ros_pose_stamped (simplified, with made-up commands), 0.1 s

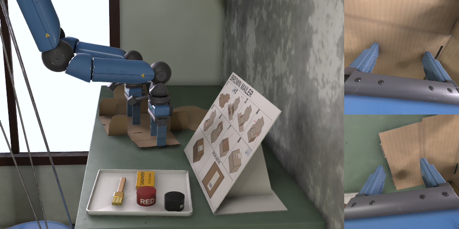R 500 -221 30, 0 6 -100, -4 100 6, 75. L 466 57 15, 1 0 -100, -4 100 0, 94. Base. Camera 160 -1714 593, 24 92 -30, 97 -25 2
right_pose: {position: {x: 0.5003, y: -0.2209, z: 0.0301}, orientation: {x: 0.018, y: -0.999, z: -0.030, w: 0.001}}
right_gripper: {position: 0.0752}
left_pose: {position: {x: 0.4658, y: 0.0568, z: 0.0148}, orientation: {x: -0.018, y: 1.000, z: 0.000, w: 0.003}}
left_gripper: {position: 0.0940}
base: {forward: 0.0000, left: 0.0000, turn_left: 0.000}

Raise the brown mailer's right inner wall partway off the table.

right_pose: {position: {x: 0.5020, y: -0.2184, z: 0.0178}, orientation: {x: 0.018, y: -0.999, z: -0.030, w: 0.003}}
left_pose: {position: {x: 0.4643, y: 0.0581, z: 0.0027}, orientation: {x: -0.017, y: 1.000, z: -0.003, w: 0.002}}
base: {forward: -0.0003, left: 0.0001, turn_left: 0.000}
